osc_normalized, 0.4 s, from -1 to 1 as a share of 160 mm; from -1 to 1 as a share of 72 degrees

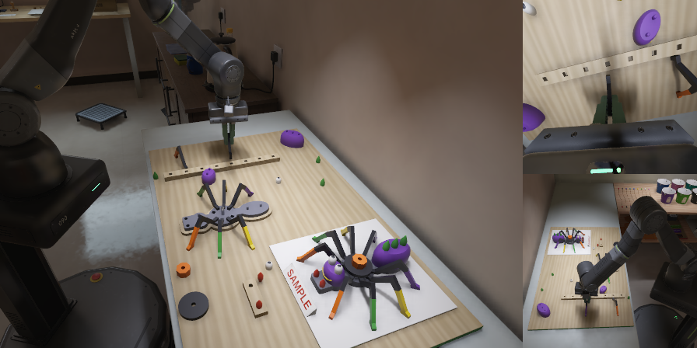R 447 345 876, -2 5 -100, -92 -39 0, 7. Base. Camera 708 -548 1399, -14 81 -57, 98 19 2

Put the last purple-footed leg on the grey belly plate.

[0.076, -0.188, 0.343, -0.007, 0.004, -0.169, 1.00, 0.000, 0.000, 0.000]
